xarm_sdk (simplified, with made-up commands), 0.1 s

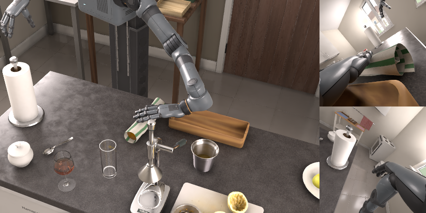R 546 -36 256, 0 0 -100, 99 -11 0, 96, tips 17 -13 122, 29 106 123, 6 107 125, -18 107 121. L 426 615 -3, 29 -32 -90, -67 61 -43, 28, tips 57 -103 74, 33 -143 97, 6 -152 101, -22 -148 93. Camera 1461 1380 1149, -63 -45 -63, -61 79 3
right.set_servo_cartesian([546.0, -35.6, 255.7, 179.8, -0.1, 83.9])
right.set_gripper_position(850)
right.move_thumb(16.8, -12.7, 121.9)
right.move_index(29.1, 106.0, 123.5)
right.move_middle(5.6, 107.0, 124.6)
right.move_ring(-18.0, 106.8, 121.1)
left.set_servo_cartesian([425.7, 615.0, -2.7, -154.7, -2.3, -133.1])
left.set_gripper_position(245)
left.move_thumb(57.3, -103.3, 73.8)
left.move_index(33.3, -142.5, 96.6)
left.move_middle(5.6, -152.5, 101.3)
left.move_ring(-22.3, -147.8, 92.8)

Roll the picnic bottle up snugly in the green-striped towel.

right.set_servo_cartesian([546.6, -35.0, 255.4, 179.8, 0.0, 83.9])
left.set_servo_cartesian([421.9, 632.3, -6.0, -155.5, -2.6, -133.0])
left.set_gripper_position(247)
left.move_thumb(56.3, -103.3, 73.8)
left.move_index(33.8, -142.2, 96.5)
left.move_middle(5.6, -152.6, 101.2)
left.move_ring(-22.2, -147.2, 90.6)
